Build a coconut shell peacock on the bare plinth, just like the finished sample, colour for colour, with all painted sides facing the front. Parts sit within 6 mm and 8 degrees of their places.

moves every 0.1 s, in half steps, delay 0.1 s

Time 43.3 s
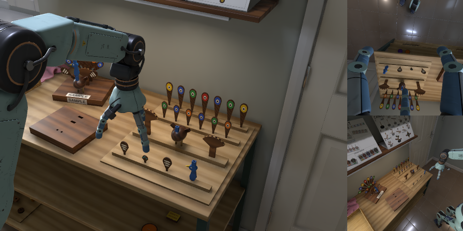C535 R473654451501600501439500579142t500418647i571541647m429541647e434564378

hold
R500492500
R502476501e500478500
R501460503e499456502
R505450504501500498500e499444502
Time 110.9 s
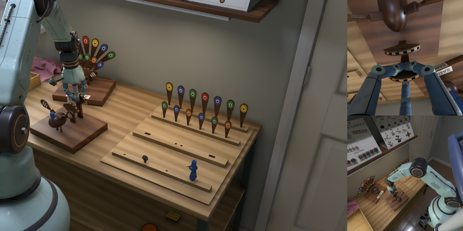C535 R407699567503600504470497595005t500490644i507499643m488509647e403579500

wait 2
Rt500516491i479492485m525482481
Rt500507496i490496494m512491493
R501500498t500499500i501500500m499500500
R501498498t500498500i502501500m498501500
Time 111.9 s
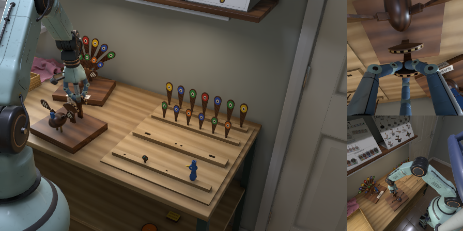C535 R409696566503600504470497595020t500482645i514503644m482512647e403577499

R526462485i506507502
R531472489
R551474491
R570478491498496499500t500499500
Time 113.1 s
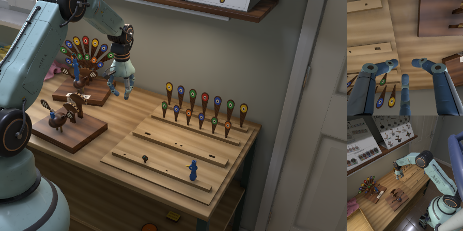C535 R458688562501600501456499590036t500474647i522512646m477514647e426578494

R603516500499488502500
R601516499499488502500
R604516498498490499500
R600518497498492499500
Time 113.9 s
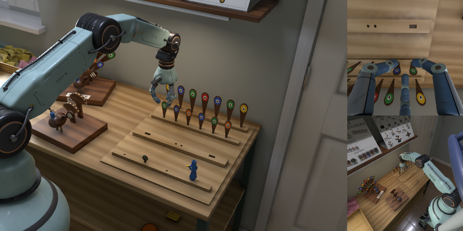C535 R498694561500600499446501584036t500474646i522512646m477514647e449603497

R511502499
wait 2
R500500500
B501500500
B509498499
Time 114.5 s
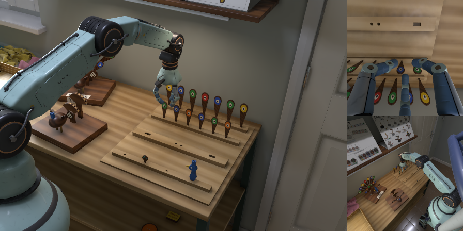C535 R500695561500600499446501584036t500474646i522512646m477514647e450604497

B521495498
B529493497
B526495497
hold
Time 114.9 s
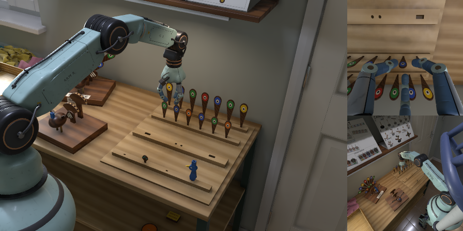C535 R507695568500600499447501585036t500474646i522512646m477514647e457604504

hold
hold
hold
hold
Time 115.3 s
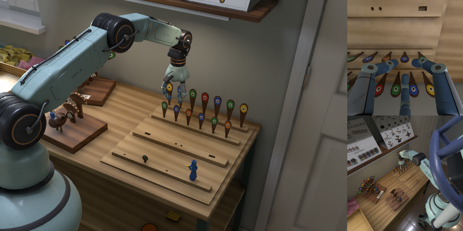C535 R507694568500600499447501585036t500474646i522512646m477514647e457604505

hold
hold
hold
hold
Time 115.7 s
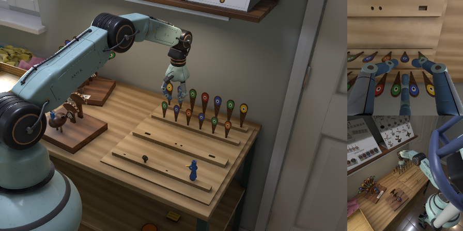C535 R508695568500600499447501585036t500474646i522512646m477514647e457604504

hold
R501510498t500505500i496498500m505497500
R499518496
R499528497t500505500m505497500
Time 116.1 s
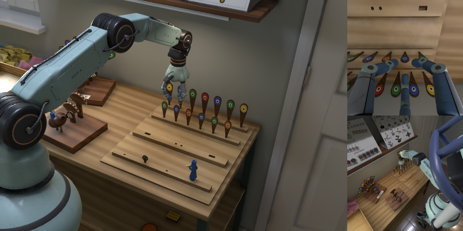C535 R508696568500600499447501585032t500476647i521512646m479512647e457604505

R498538499t500505500i496498500m505497499
R500544500t500505500i496498500m505497499
R500540500t500505500m505497500
R500536500t500505500i496498500
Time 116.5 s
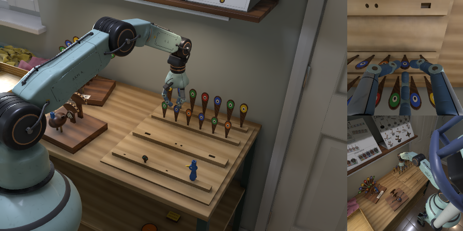C535 R508704568500600499447501585020t500483647i516509646m485509646e458609506

R500530500t500505500i496498500m504498500
R500522500t500505500i496498500m504497500
R500514500t500505500i496498500m504497500
R500506500t500505500i496498500m504497500
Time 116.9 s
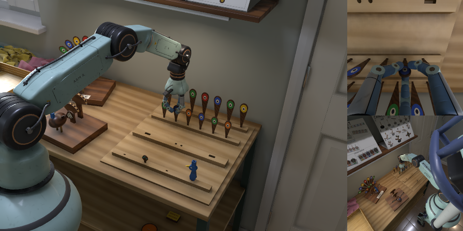C535 R508710568500600499447501585010t500489647i512507646m489506647e459612506

Rt500501500i496498500m501500500
Rt500504498i495498497m507496496
Rt500512493i485492490m518490488
Rt500520487i477488482m527484479
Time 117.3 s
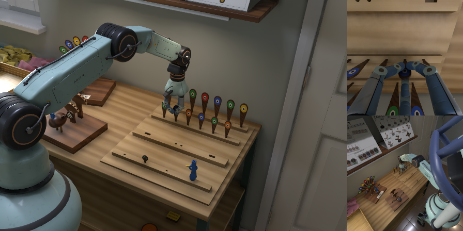C535 R508710568500600499447501585004t500491646i509504646m490506647e459612506

Rt500521486i477488482m529482476
R500496500t500519487i477488482
R500490500t500519488m527482477
R500482500
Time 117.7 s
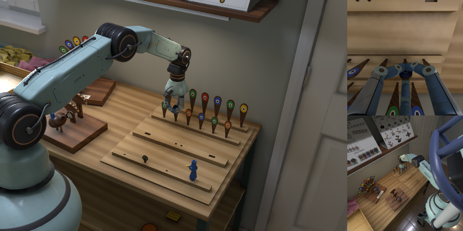C535 R508710568500600499447501585000t500494645i506502643m492506646e459612506

R500476500
R500466500t500519487m526482478
R500462500
R500464500
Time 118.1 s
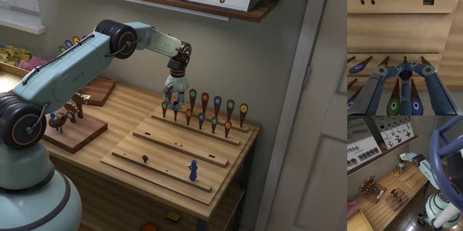C535 R508705568500600499447501585000t500494645i506502643m492506646e458609506

R501476498
R500488500
R500496500
hold
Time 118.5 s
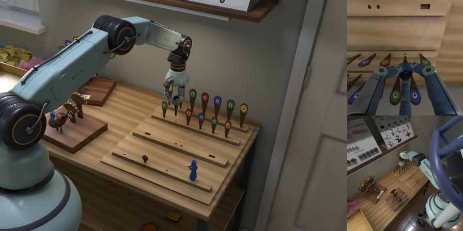C535 R508699568500600499447501585000t500494645i506502643m492506646e457606505

hold
R497482501
R491464501
R468454502499500497500
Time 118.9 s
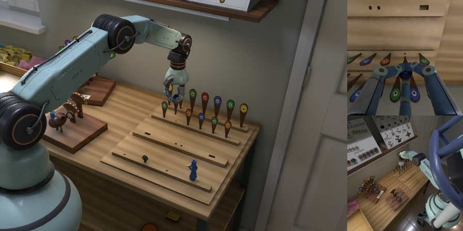C535 R507696568500600499447501585000t500494645i506502643m492506646e457603504

R441452502497500495500
R415454502496502492500
R402460504495502490500
R396464504494502487500
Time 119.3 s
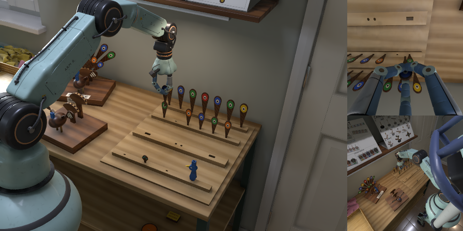C535 R490686569506600497448506585000t500494645i506502643m492506646e445588503

R391468505490504484500
R391472507489506482500
R393476507490506480500
R391480507490504480500
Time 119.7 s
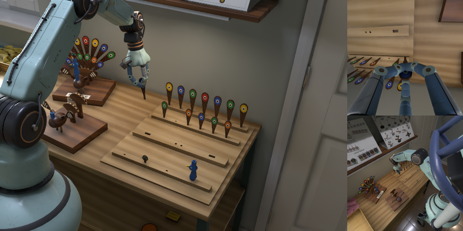C535 R470680569518598491452516586000t500494645i506502643m492506646e433580504

R391482507490504480500
R390484509490504480500
R388486510490504480500
R388490508488506479500
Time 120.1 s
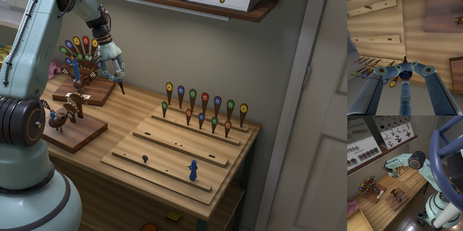C535 R446676571532593484458529586000t500494645i506502643m492506646e417576506

R388492510488506479500
R389494511490504480500
R388496508490504480500
R388500508490506480500
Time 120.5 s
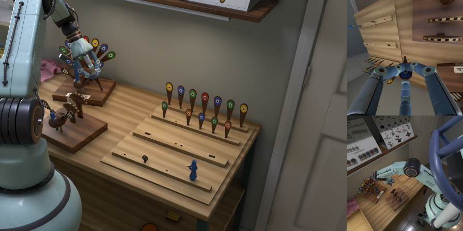C535 R422674573546586475467542585000t500494645i506502643m492506646e402581511

R388504508490504480500
R389508506492504480500
R392512503493504483500
R398524497494504487500
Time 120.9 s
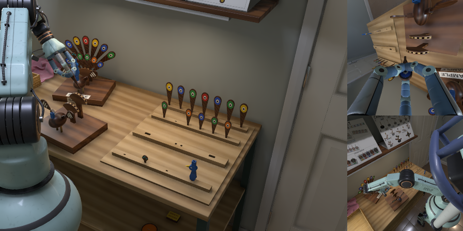C535 R395675574557575467478552582000t500494645i506502643m492506646e382596517

R411536490496502492500
R438546484497500495500
R469550479499500497500
R491540482
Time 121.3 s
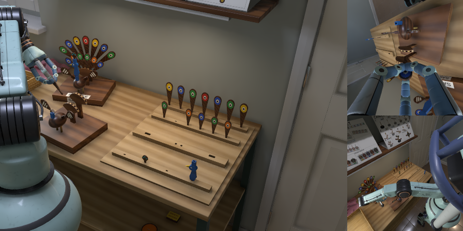C535 R381683571561572465481555581000t500494645i506502643m492506646e374605518

R504524489
R506510494
hold
R502502501
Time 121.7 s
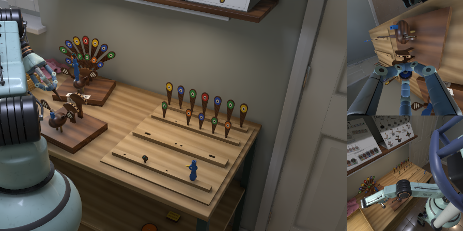C535 R382688569561572465481555581000t500494645i506502643m492506646e373606518

hold
hold
hold
R500502500
R501506503501502498500
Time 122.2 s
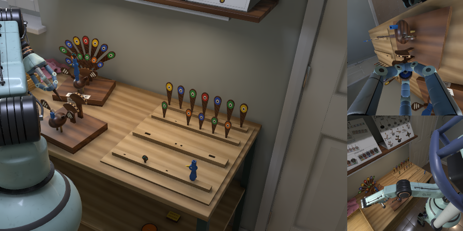C535 R382688569560572465481555581000t500494645i506502643m492506646e373606518

R503508505503502499500
R504508508503502499500
R504508508503502499500
R503508503
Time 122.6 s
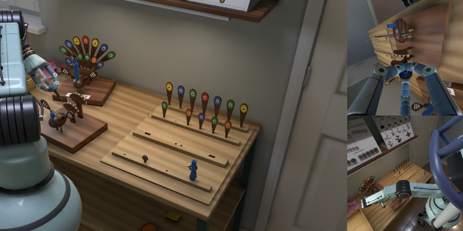C535 R382690571561572465484554583000t500494645i506502643m492506646e374608519

R503508499502500501500
R503506497
R505504497
R504504499
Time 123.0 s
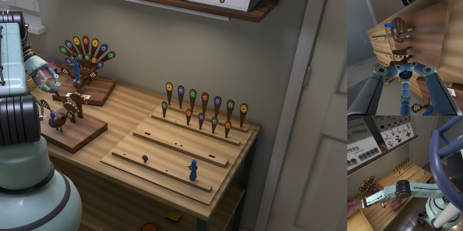C535 R383691570560572466483553583000t500494645i506502643m492506646e374608519

R503504499
R503506497
R505506497
R505506497
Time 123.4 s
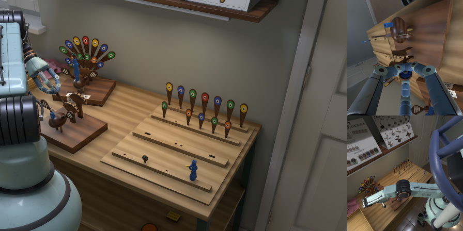C535 R384692570560572466483553583000t500494645i506502643m492506646e374608519

R506506496
R506506496
R505506497
R505506497
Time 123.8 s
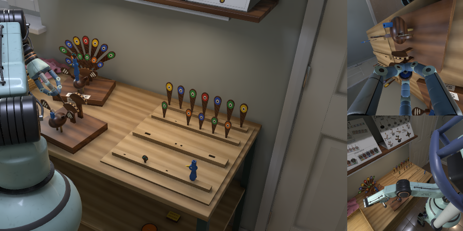C535 R385693569560572466483553583000t500494645i506502643m492506646e375607519

R505506497
hold
R503500499
hold
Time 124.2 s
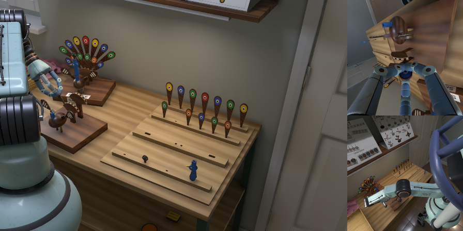C535 R386694569560572466483553583000t500494645i506502643m492506646e375607519

hold
R500502500t500518488i479490484m525483479
Rt500509495i489495493m513491492
R500500500t500499500i500500501m500500501
Rt500498500i502501500m498501500
R501498498t500496500i503502500m497502500
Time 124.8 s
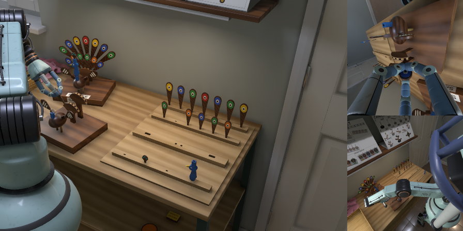C535 R386694569560572466483553583002t500492645i507502644m491507647e375607519

Rt500488500i510507501m490505499
R498492499t500485501i512509502m486507499
R495478503t500487501i511508502m489505500
R495464503i507505502
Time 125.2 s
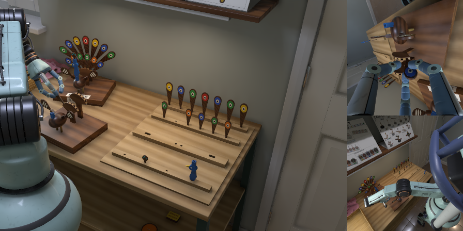C535 R386693568560572466483553583026t500479646i517509645m481512646e375606519

R495456503t500497500i504503501m498500500
R496454505
R505454504
R520456502
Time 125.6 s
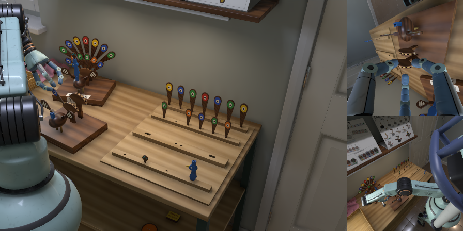C535 R385683569560572466483553583035t500474646i522512647m477513646e375602518

R550456501501500503500
R577460502502500507500
R597472500503498509500
R607486501505496512500
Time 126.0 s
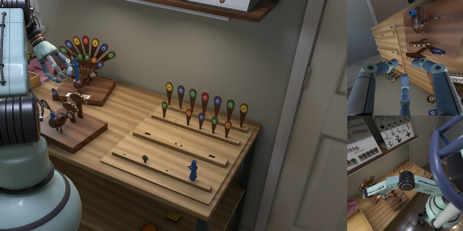C535 R400674569557575468481551584036t500474646i522513647m477513646e385590515

R611494500506496514500
R612500498507496517500
R612504498508494520500
R612506498510494520500
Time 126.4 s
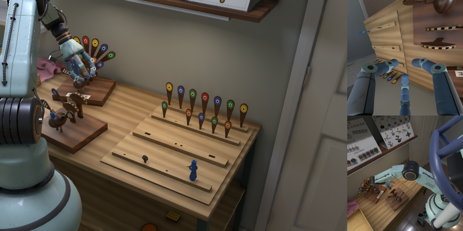C535 R422674570550582472473545585036t500474646i522513647m477513646e397582512

R612508498510496520500
R613510496510496520500
R613512496510494520500
R613512494510494520500
